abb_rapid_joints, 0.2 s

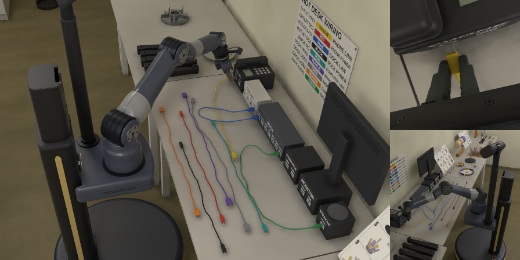R joints -41 69 32 -14 64 46, 631 428 38, 34 0 -94, -2 -100 -1, 14. Torso joints 383. Base. Camera -38 -1305 1280, 21 73 -65, 96 -26 2
MoveAbsJ [-40.8,69.1,32.4,-14.2,63.7,46.5], vmax, fine, tool0;
g_MoveTo 14.0;
Set_torso [383.4];
Set_base [0.0,0.0,0.0];

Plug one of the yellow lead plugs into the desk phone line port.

MoveAbsJ [-40.5,70.3,30.2,-14.0,64.8,45.8], vmax, fine, tool0;
g_MoveTo 0.0;
Set_base [0.2,0.0,0.0];
